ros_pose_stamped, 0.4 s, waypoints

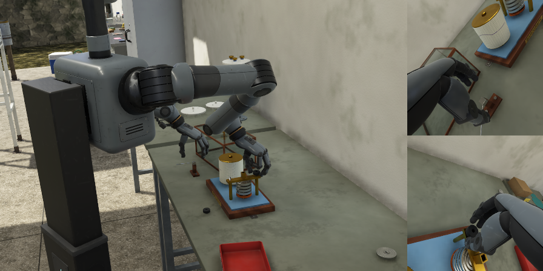R 537 -141 130, 0 -1 -100, 34 -94 0, 30, tips 17 23 124, 26 70 124, 6 70 125, -13 40 66. L 548 224 92, 0 -1 -100, -62 78 -1, 68, tips 17 -4 124, 27 -89 125, 6 -89 125, -16 -88 121. Base. Camera -629 -1216 837, 61 71 -34, 74 -67 -6
right_pose: {position: {x: 0.5369, y: -0.1406, z: 0.1299}, orientation: {x: 0.985, y: 0.171, z: -0.001, w: 0.002}}
right_gripper: {position: 0.0300}
right_thumb: {thumb_x: 0.0166, thumb_y: 0.0235, thumb_z: 0.1236}
right_index: {index_x: 0.0256, index_y: 0.0698, index_z: 0.1243}
right_middle: {middle_x: 0.0056, middle_y: 0.0702, middle_z: 0.1247}
right_ring: {ring_x: -0.0131, ring_y: 0.0402, ring_z: 0.0663}
left_pose: {position: {x: 0.5484, y: 0.2236, z: 0.0920}, orientation: {x: -0.329, y: 0.944, z: -0.003, w: 0.000}}
left_gripper: {position: 0.0680}
left_thumb: {thumb_x: 0.0169, thumb_y: -0.0044, thumb_z: 0.1237}
left_index: {index_x: 0.0274, index_y: -0.0888, index_z: 0.1246}
left_middle: {middle_x: 0.0056, middle_y: -0.0889, middle_z: 0.1247}
left_ring: {ring_x: -0.0163, ring_y: -0.0885, ring_z: 0.1211}
base: {forward: 0.0000, left: 0.0000, turn_left: 0.000}

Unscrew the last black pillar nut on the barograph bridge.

right_pose: {position: {x: 0.5381, y: -0.1414, z: 0.1294}, orientation: {x: 0.984, y: 0.179, z: -0.001, w: 0.002}}
right_gripper: {position: 0.0201}
right_thumb: {thumb_x: 0.0165, thumb_y: 0.0250, thumb_z: 0.1237}
right_index: {index_x: 0.0254, index_y: 0.0631, index_z: 0.1243}
right_middle: {middle_x: 0.0056, middle_y: 0.0616, middle_z: 0.1248}
right_ring: {ring_x: -0.0133, ring_y: 0.0401, ring_z: 0.0664}
left_pose: {position: {x: 0.5490, y: 0.2248, z: 0.0915}, orientation: {x: -0.329, y: 0.944, z: -0.005, w: 0.004}}
left_gripper: {position: 0.0686}
left_thumb: {thumb_x: 0.0168, thumb_y: -0.0045, thumb_z: 0.1237}
left_index: {index_x: 0.0274, index_y: -0.0893, index_z: 0.1246}
left_middle: {middle_x: 0.0056, middle_y: -0.0891, middle_z: 0.1247}
left_ring: {ring_x: -0.0161, ring_y: -0.0887, ring_z: 0.1211}
base: {forward: 0.0000, left: 0.0000, turn_left: 0.001}
